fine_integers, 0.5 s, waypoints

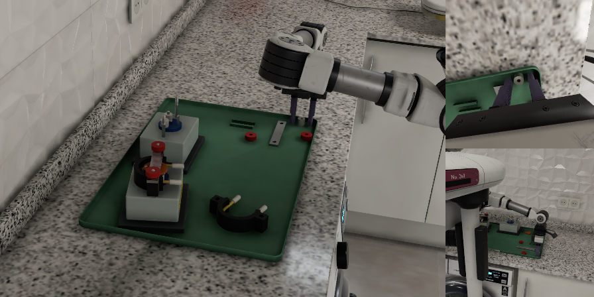R 611 -256 920, 0 0 -100, -99 -15 0, 33. Base. Camera 255 1425 1762, 28 -83 -48, -94 -34 5
61061,-25591,92023,-23778,20520,-23,3270,0,0,0

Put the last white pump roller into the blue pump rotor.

61088,-25572,91992,-23744,20534,-13,297,-2,1,0
